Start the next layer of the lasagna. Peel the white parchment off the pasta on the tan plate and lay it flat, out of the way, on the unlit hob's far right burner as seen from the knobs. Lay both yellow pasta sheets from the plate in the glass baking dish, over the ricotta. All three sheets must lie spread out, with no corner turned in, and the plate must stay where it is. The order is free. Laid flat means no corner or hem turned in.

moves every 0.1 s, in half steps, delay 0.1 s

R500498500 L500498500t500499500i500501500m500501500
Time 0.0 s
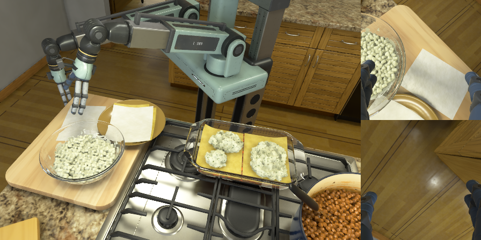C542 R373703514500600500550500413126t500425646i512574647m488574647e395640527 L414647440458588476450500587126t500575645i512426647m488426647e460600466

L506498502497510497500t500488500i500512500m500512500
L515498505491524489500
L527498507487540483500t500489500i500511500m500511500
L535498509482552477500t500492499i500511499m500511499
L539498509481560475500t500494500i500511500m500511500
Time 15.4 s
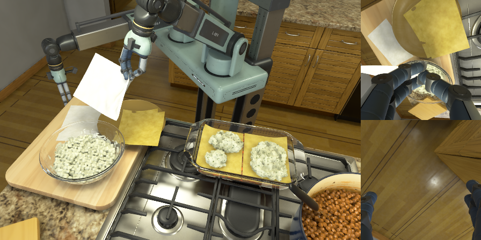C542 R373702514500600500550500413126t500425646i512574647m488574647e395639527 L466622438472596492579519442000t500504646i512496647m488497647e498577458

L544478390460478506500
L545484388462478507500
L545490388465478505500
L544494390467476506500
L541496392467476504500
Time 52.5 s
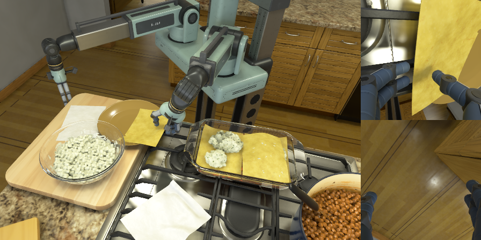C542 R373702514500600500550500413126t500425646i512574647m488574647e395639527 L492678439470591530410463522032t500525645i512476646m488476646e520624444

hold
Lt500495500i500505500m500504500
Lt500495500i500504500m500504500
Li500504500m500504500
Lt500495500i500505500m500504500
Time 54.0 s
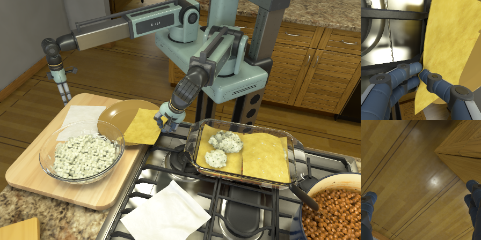C542 R373702514500600500550500413126t500425646i512574647m488574647e395639527 L492678439470591530410463522000t500507646i512494647m488491647e520624444

Lt500492496i500507497m500506498
Lt500488494i500510495m500510497
Lt500485493i500512495m500511496
L503486499t500486493
L506462496i500511495
L507438492
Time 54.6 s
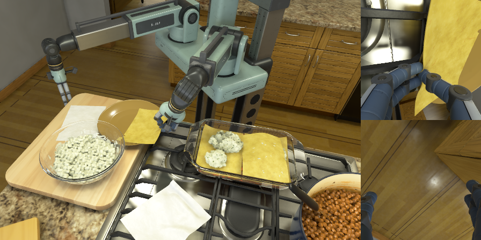C542 R373702514500600500550500413126t500425646i512574647m488574647e395639527 L492678439470591530410463522000t500505646i512495648m488494647e520624444

L510422489
L514412483496500499500
L520402477489498494500
L526396471478494489500
L530396466470492484500
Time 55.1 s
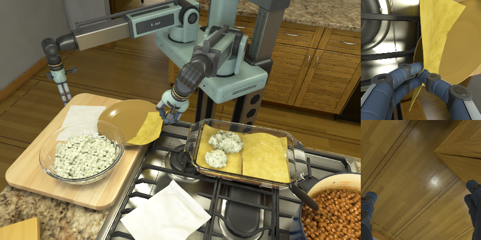C542 R373702514500600500550500413126t500425646i512574647m488574647e395639527 L494664437470591529410463522000t500505646i512495648m488494646e521611442

L536396459464490480500
L543396453463490479500
L546402450464490482500
L543418453469492486500
L533442464478494489500
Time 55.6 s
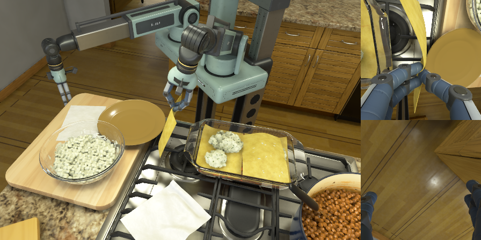C542 R373702514500600500550500413126t500425646i512574647m488574647e395639527 L502640427482598503404482523000t500505646i512495648m488494646e522591446

L519468479487496494500
L507486492
hold
hold
hold
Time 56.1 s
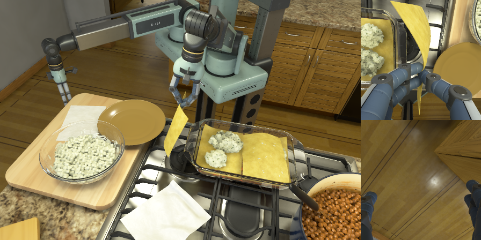C542 R373702514500600500550500413126t500425646i512574647m488574647e395639527 L507633422487599492403489521000t500505646i512495647m488494646e523585447

hold
hold
hold
L499500502
hold
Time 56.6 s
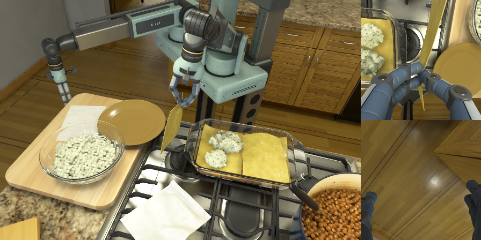C542 R373702514500600500550500413126t500425646i512574647m488574647e395639527 L507633422487599492403489521000t500505646i512495647m488494646e523585447

hold
hold
hold
hold
hold
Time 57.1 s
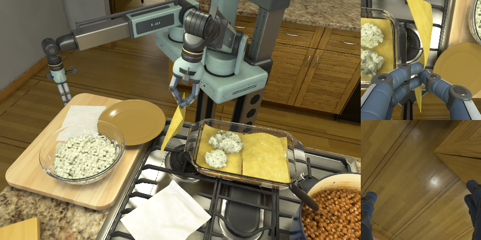C542 R373702514500600500550500413126t500425646i512574647m488574647e395639527 L507633422487599492403489521000t500505646i512495647m488494646e523585447

hold
hold
hold
hold
L526490504496500501500
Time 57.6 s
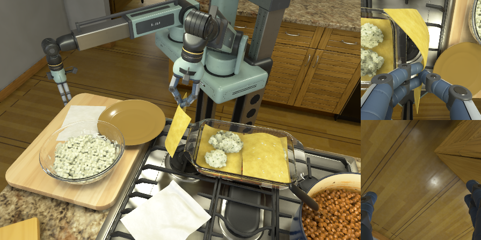C542 R373702514500600500550500413126t500425646i512574647m488574647e395639527 L507633422487599492403489521000t500505646i512495647m488494646e523585447

L553482505489500501500
L580484505489498501500
L590492502490498499500
L591506498
L586518494500500500500
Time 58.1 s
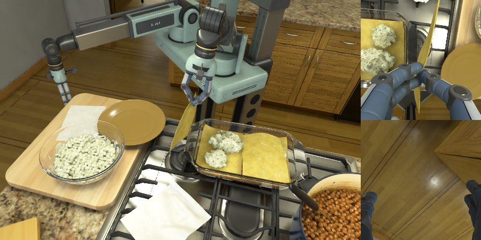C542 R373702514500600500550500413126t500425646i512574647m488574647e395639527 L518631422486598487403489521000t500504646i512495647m488494646e532585451

L575538491507502504500
L563554489516502509500
L560560484518502514500
L561560480520502517500
L567554475515502518500
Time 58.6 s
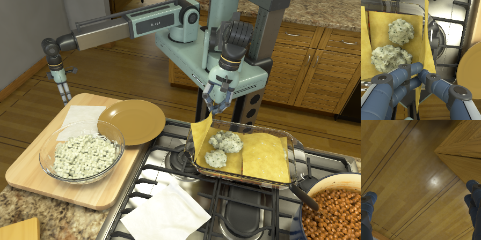C542 R373702514500600500550500413126t500425646i512574647m488574647e395639527 L533640420482598493404483521000t500504646i512495648m488494646e546592447

L569552474513502519500
L572550473512502516500
L571548470512502516500
L566548471513502513500
L557546472511502510500
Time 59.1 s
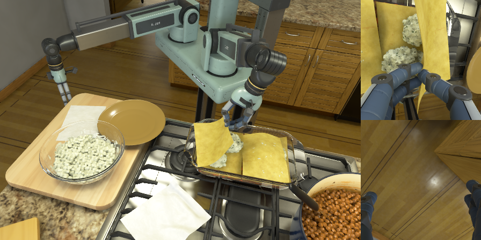C542 R373702514500600500550500413126t500425646i512574647m488574647e395639527 L548651415469595504407469520000t500504646i512495648m488494646e563601436

L547546477510502508500
L540544479509502505500
L533540483508500501500
L525534487509500499500
L517522493
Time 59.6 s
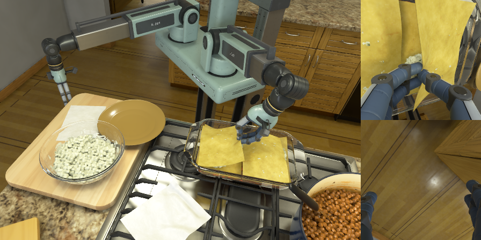C542 R373702514500600500550500413126t500425646i512574647m488574647e395639527 L558661410463592512410461519000t500504646i512495648m488494646e575610427

hold
L503502499
hold
hold
hold
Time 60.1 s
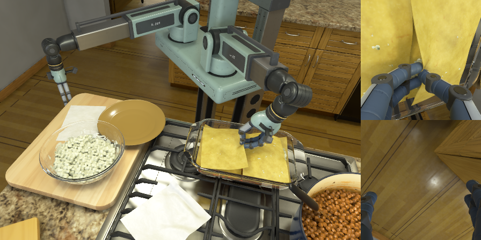C542 R373702514500600500550500413126t500425646i512574647m488574647e395639527 L560664409464592514409462518000t500504646i512495648m488494646e576612424

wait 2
L502498501t500488494
L504496501t500495496i500504497m500502498
L506496500t500509499i500491499m500491500
L506496500t500519500i500483499m500483500
L507496498t500520501i500481500m500482501
Lt500515500m500488500
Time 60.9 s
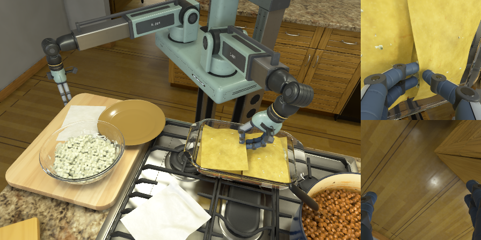C542 R373702514500600500550500413126t500425646i512574647m488574647e395639527 L561664409464592514409462518005t500511645i512489646m488488646e577612424

L504496499t500506500i500494500
L506492500m500499500
L506474500494500492500
L506452500488500484500
L504432501484500478500
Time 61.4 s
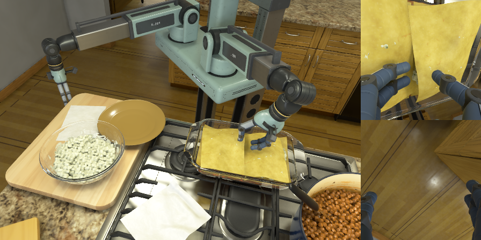C542 R373702514500600500550500413126t500425646i512574647m488574647e395639527 L563662408466593512409464518031t500525646i512477647m488477647e578611424

L497420503481498475500
L480412508477498474500
L459410516475498473500
L433416526476498476500
L411428534479498481500
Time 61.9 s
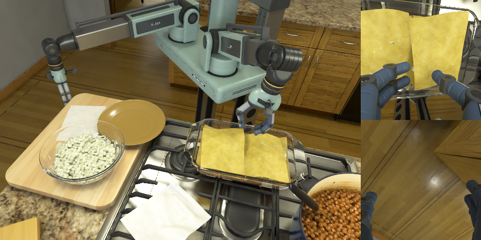C542 R373702514500600500550500413126t500425646i512574647m488574647e395639526 L559645409484599497404485521031t500525646i512477647m488477647e568596432

L395444538482498486500
L386456539487498489500
L384468540490498492500
L386476541494500494500
L400484535
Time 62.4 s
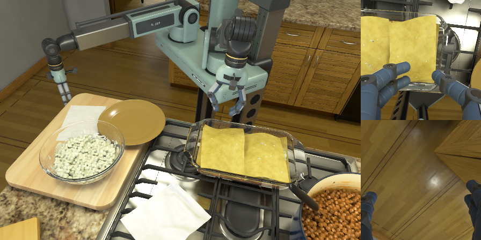C542 R373702514500600500550500413126t500425646i512574647m488574647e395639526 L540635416494599486402497521031t500525646i512477647m488477647e546587446

L417492528498500499500
L448496517
hold
L492498504
hold
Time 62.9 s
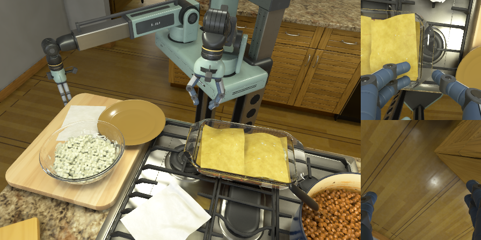C542 R373702514500600500550500413126t500425646i512574647m488574647e395639526 L524633421495599484402499521031t500525646i512477647m488477647e533586451

hold
hold
hold
hold
hold
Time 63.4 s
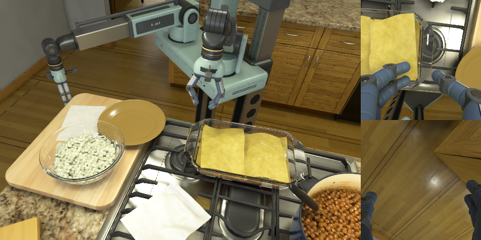C542 R373702514500600500550500413126t500425646i512574647m488574647e395639527 L524633421495599484402498521031t500525646i512477647m488477647e533586451

hold
hold
hold
hold
hold
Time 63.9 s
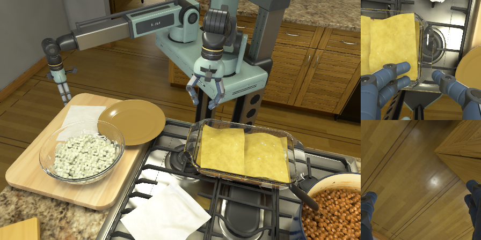C542 R373702514500600500550500413126t500425646i512574647m488574647e395639527 L524633421495599484402498521031t500525646i512477647m488477647e533586451

done
